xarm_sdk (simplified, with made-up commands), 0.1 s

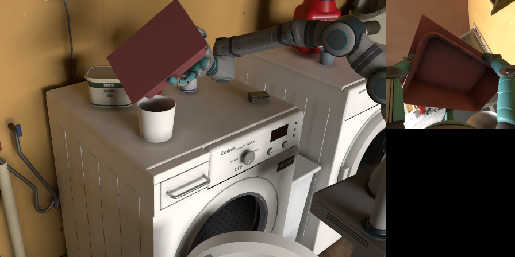R 539 488 1273, -20 87 45, 40 49 -77, 163, tips 0 -92 180, 80 42 179, -81 42 179. Camera -539 1138 1711, 72 -50 -49, -55 -83 4
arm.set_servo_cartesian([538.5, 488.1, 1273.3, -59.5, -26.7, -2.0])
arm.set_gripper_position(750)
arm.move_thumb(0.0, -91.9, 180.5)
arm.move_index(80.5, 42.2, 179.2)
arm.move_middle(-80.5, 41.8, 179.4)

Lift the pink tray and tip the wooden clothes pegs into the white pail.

arm.set_servo_cartesian([538.1, 488.4, 1274.1, -59.4, -26.8, -2.0])
arm.set_gripper_position(682)
arm.move_thumb(-2.0, -63.7, 182.5)
arm.move_index(43.5, 23.2, 181.2)
arm.move_middle(-34.4, 15.1, 177.4)
